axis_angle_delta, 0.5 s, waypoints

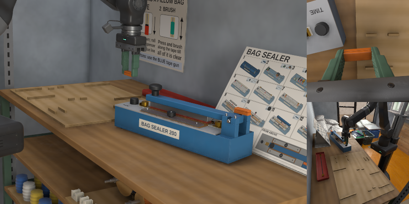R 566 -141 163, 0 1 -100, 20 98 1, 43. Base. Camera -607 -1275 461, 73 64 -24, 67 -75 4

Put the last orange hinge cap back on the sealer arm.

position: -3.5 -18.6 2.6; rotation: -0.12 0.03 0.99 3.6; gripper: 3.3
base: 0.0 0.0 0.0
